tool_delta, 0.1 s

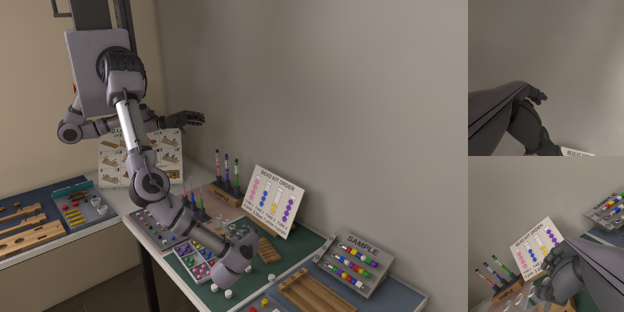R -3 694 931, -29 23 93, 95 -7 32, 28, tips 15 25 125, 22 68 125, 5 68 125, -11 40 65, -27 38 59. L -196 456 1386, 75 22 -62, -65 37 -66, 96, tips 15 12 123, 26 -105 124, 5 -106 125, -16 -106 121, -40 -102 103. Base. Camera 1560, -1 41 91, 100 3 0

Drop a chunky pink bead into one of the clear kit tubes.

R510486493513489485501t500500500i500500500m500501500r500500500l500500500 L500499500t500500500r500500500 B500500500
